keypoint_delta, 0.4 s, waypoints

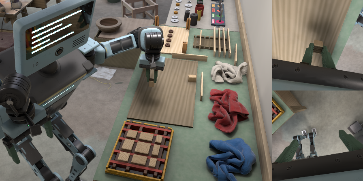R -308 658 566, 0 100 0, -60 0 -80, 110. L 70 809 1103, 0 100 0, -97 0 25, 23. Base. Camera 930, 0 62 78, 100 1 0

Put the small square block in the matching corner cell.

R500500500 L516498336521501494478501505 B500500500
